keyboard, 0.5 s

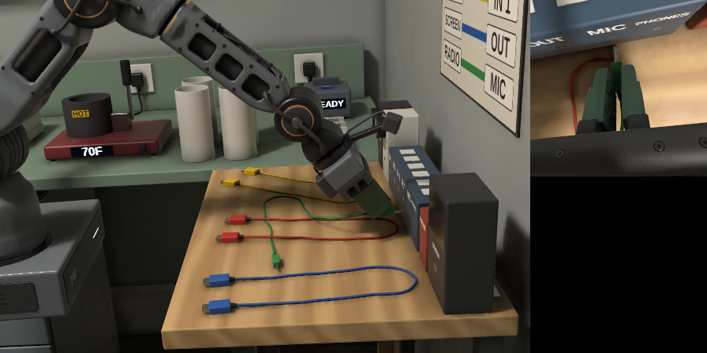R 148 387 945, 60 80 -3, -4 0 -100, 10. Camera 442, -2 33 94, 100 7 0

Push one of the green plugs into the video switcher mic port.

> d15 f1 s1 x10
